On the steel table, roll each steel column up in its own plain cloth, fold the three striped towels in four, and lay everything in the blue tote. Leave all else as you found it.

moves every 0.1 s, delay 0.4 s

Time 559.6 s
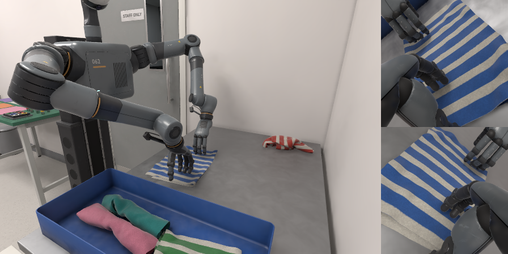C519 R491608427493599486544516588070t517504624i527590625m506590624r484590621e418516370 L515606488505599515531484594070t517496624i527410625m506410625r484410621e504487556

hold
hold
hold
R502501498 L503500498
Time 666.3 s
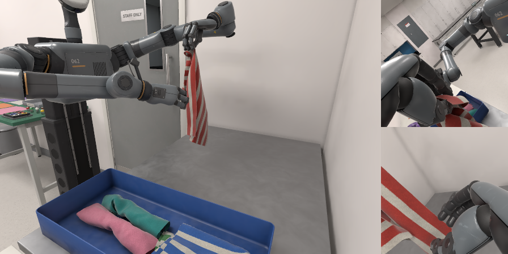C519 R491538443528544585595500469030t517524624i526570625m506570625r485570621e371513377 L503493473470593478574537556000t518457621i525441624m506442624r487447621e476475553

hold
hold
hold
hold
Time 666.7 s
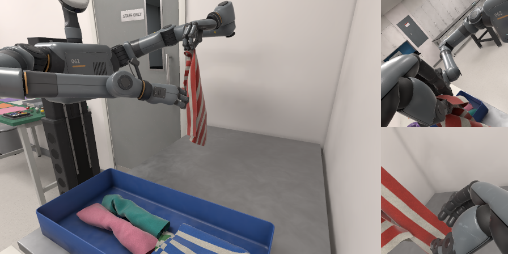C519 R491538443528544585595500469030t517524624i526570625m506570625r485570621e371513377 L503493473470593478574537556000t518457621i525441624m506442624r487447621e476475553

hold
hold
hold
hold
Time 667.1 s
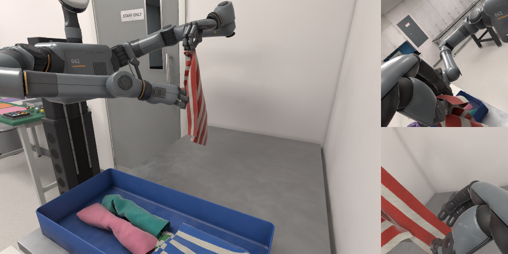C519 R491538443528544585595500469030t517524624i526570625m506570625r485570621e371513377 L503493474470593478574537556000t518457621i525441624m506442624r487447621e476475553

hold
hold
hold
hold
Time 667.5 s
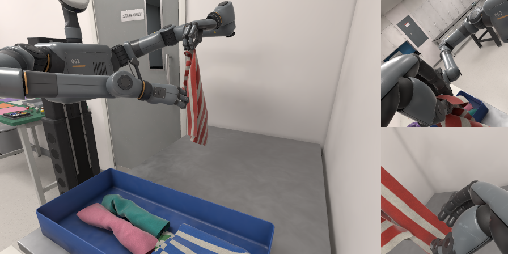C519 R491538443528544585595500469030t517524624i526570625m506570625r485570621e371513377 L503493474470593478574537556000t518457621i525441624m506442624r487447621e476475553

hold
hold
hold
hold
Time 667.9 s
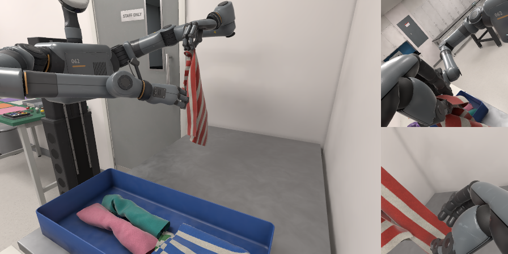C519 R491538443528544585595500469030t517524624i526570625m506570624r485570621e371513377 L503493474470593478574537556000t518457621i525441624m506442624r487447621e476475553

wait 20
R499506505501498500500
R498512510501495500500
R499513513500493500500
R500512512500493500500
R499511512501494500500e512490502
R499510512501494500500t500501500
R500509512501493500500i500499500m500499500
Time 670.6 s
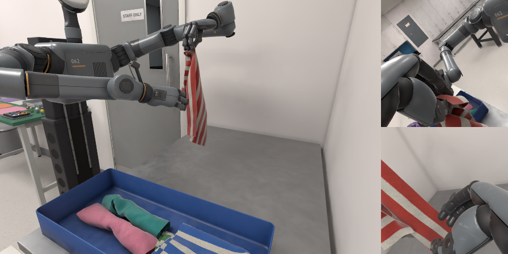C519 R491541445525543587596500472030t517524624i526570625m506570624r485570621e372512377 L503493473470593478574537556000t518457621i525441624m506442624r487447621e476475553

R500508512501493500500
R501507512500493500500
R501505512500494499500
R501504512500496499500
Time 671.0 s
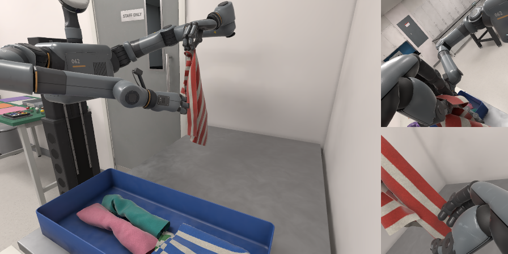C519 R490546451516542590598500483030t517524624i526570625m506570624r485570621e378511379 L503493474470593478574537556000t518457621i525441624m506442624r487447621e476475553

R501504513
R501503513
R502502514
R502503513e510490502
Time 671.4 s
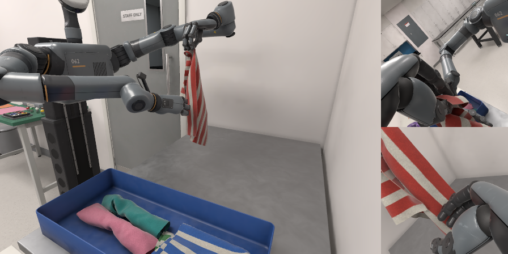C519 R490549456508541591600500491028t517524624i526569625m506569624r485570621e380518381 L503493473470593478574537556000t518457621i525441624m506442624r487447621e476475553

R502503512
R502502510
R502501509
R503500508
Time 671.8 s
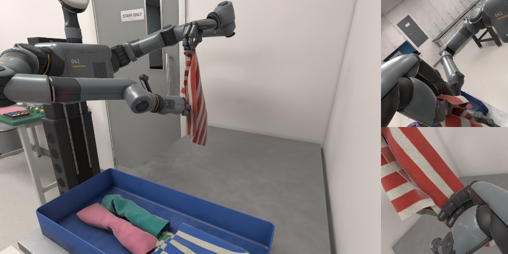C519 R491550462507541591600500493028t517524624i526569625m506569624r485570621e384517382 L503493474470593478574537556000t518457621i525441624m506442624r487447621e476475553

R504499506
R505500504
R505500503
R505499503
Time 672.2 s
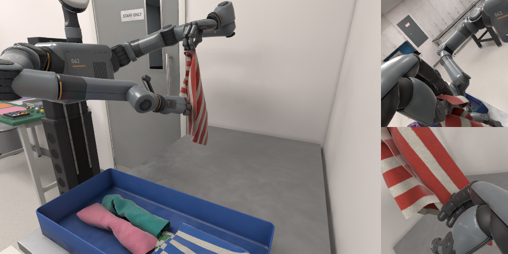C519 R492551467507541591600499493028t517524624i526569625m506569624r485570621e388513383 L503493474470593478574537556000t518457621i525441624m506442624r487447621e476475553

R506498502
R507498501
R506498499
R503499499
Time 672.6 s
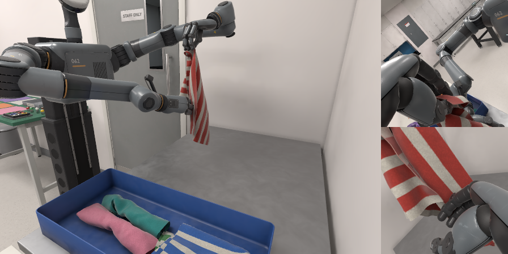C519 R494551469507541591600500493028t517524624i526569625m506569624r485570621e390512384 L503493474470593478574537556000t518457621i525441624m506442624r487447621e476475553

hold
R500500500
hold
hold
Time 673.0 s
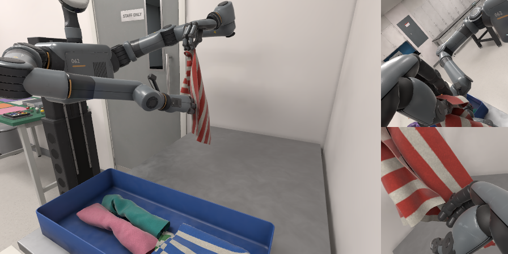C519 R497550469507541591600500493028t517524624i526569625m506569624r485570621e392514385 L503493474470593478574537556000t518457621i525441624m506442624r487447621e476475553

hold
hold
hold
hold
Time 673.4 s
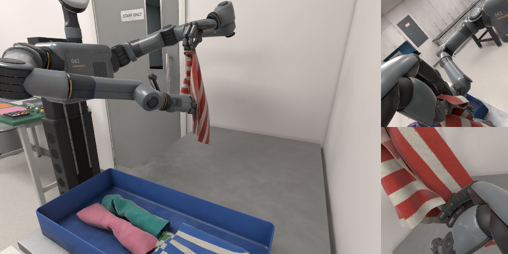C519 R497550469507541591600499493028t517524624i526569625m506569624r485570621e392514385 L503493474470593478574537556000t518457621i525441624m506442624r487447621e476475553

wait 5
R497500494501500500500
R495499489
R494498487502501500500
R495497488
R495496489501500500500
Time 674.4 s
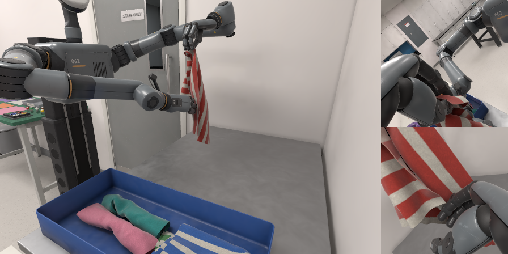C519 R497550469507541591600499493028t517524624i526569625m506569624r485570621e391515385 L503493474470593478574537556000t518457621i525441624m506442624r487447621e476475553

R495495490501500500500
R496495491502500500500
R497495492502500500500
R498493493
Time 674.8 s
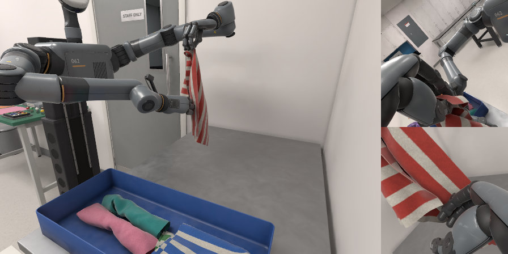C519 R495550464508539592600500491028t517524624i526569625m506569624r485570621e387517383 L503493473470593478574537556000t518457621i525441624m506442624r487447621e476475553

R498492495501501500500
R499490496503501500500
R500486496505501499500
R500483496506500499500
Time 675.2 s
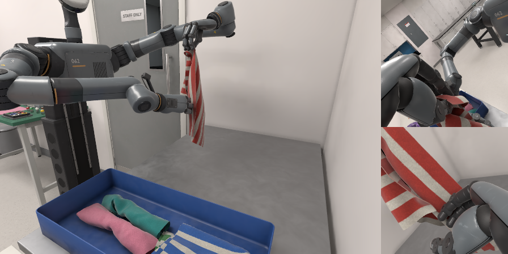C519 R493547460508537593600500491028t517524624i526569625m506569624r485570621e384520382 L503493474470593478574537556000t518457621i525441624m506442624r487447621e476475553

R500480496506500499500
R500479497505501500500
R500480499505501500500e499494498
R500482500
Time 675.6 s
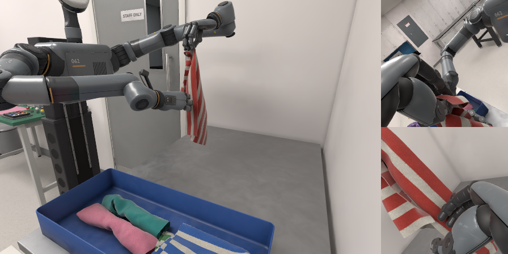C519 R493542458510532594599500490028t517524624i526569625m506569624r485570621e381521382 L503493474470593478574537556000t518457621i525441624m506442624r487447621e476475553

R500484501
R500485502 L500499500
R499487502
R499488503
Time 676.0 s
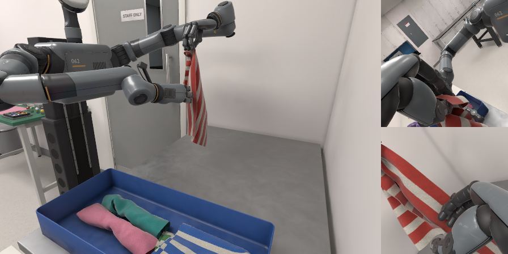C519 R493534457511525596599500489028t517524624i526569625m506569624r485570621e380520381 L503493473470593478574537556000t518457621i525441624m506442624r487447621e476475553

R500488504
R500493503
hold
hold
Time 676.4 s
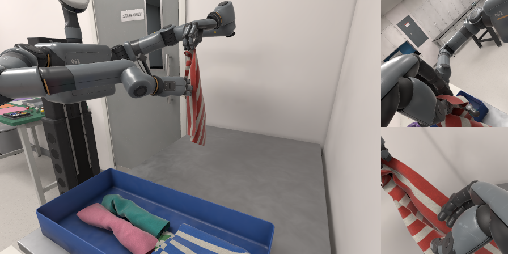C519 R493528457511524596599500489028t517524624i526569625m506569624r485570621e381516380 L503493474470593478574537556000t518457621i525441624m506442624r487447621e476475552

hold
hold
hold
hold
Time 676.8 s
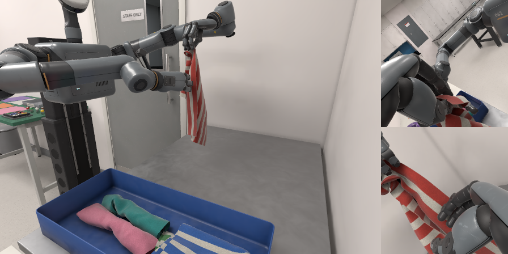C519 R493524458511524596599500489028t517524624i526569625m506569624r485570621e381514380 L503493474470593478574537556000t518457621i525441624m506442624r487447621e476475552

hold
hold
hold
hold
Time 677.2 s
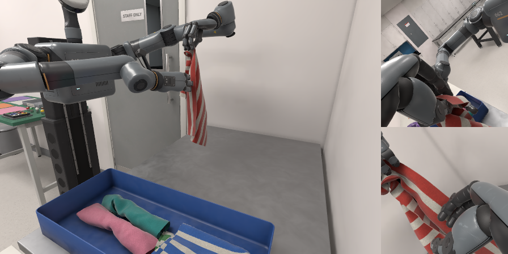C519 R493524458511524596599500489028t517524624i526569625m506569624r485570621e381514380 L503493474470593478574537556000t518457621i525441624m506442624r487447621e476475552

hold
hold
hold
hold
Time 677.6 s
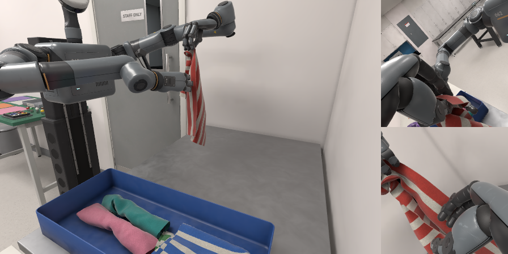C519 R493524458511524596599500489028t517524624i526569625m506569624r485570621e381514380 L503493474470593478574537556000t518457621i525441624m506442624r487447621e476475552

hold
hold
hold
hold
hold
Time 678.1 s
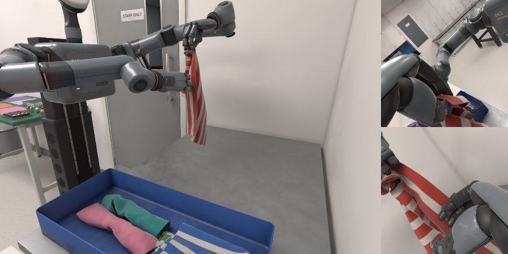C519 R493524458511524596599500489028t517524624i526569625m506569624r485570621e381514380 L503493474470593478574537556000t518457621i525441624m506442624r487447621e476475552

hold
hold
hold
hold
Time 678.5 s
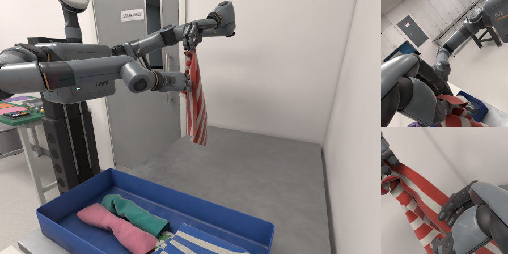C519 R493524458511524596599500489028t517524624i526569625m506569624r485570621e381514380 L503493474470593478574537556000t518457621i525441624m506442624r487447621e476475552

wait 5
Re500505501
Re500516503
Re499526505
R500499500e499531507
Re499532509
R500498500500504500500e497518505
R498496500500509500500e492501498
